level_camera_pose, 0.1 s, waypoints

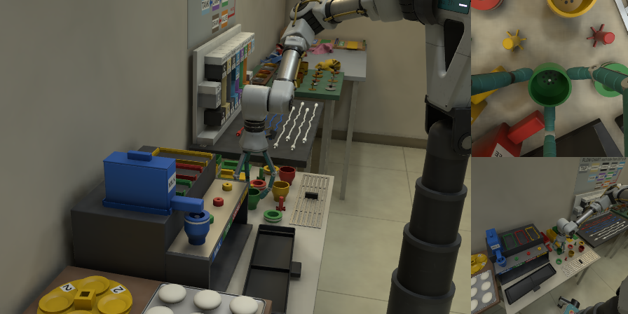R 70 696 1437, 0 100 0, 24 0 -97, 47, tips 0 -30 198, 26 16 199, -26 15 199. Base. Camera 742, 1 37 93, 100 -3 0
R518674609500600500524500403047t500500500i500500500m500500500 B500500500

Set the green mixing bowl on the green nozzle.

R518651607500600500525500403033t500518495i477486492m523486492
